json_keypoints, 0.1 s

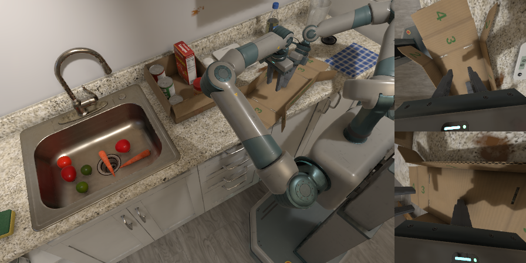R 477 -258 165, -4 52 -86, 7 -85 -52, 0. L 464 -144 249, 1 -8 -100, 99 -12 2, 47. Base. Camera -27 635 1113, 49 -33 -81, -64 -77 -8
{"right": {"points": [481.3, -319.6, 267.2, 476.0, -249.1, 169.7, 477.5, -266.2, 159.4]}, "left": {"points": [463.2, -135.3, 368.8, 497.5, -148.5, 249.7, 430.8, -140.4, 248.6]}, "base": [0.0, 0.0, 0.000]}

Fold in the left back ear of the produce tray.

{"right": {"points": [481.5, -319.0, 250.5, 475.7, -250.4, 151.7, 477.1, -267.8, 141.6]}, "left": {"points": [511.5, -97.3, 385.3, 541.8, -122.9, 268.3, 486.0, -105.5, 264.7]}, "base": [-0.1, 0.0, 0.000]}
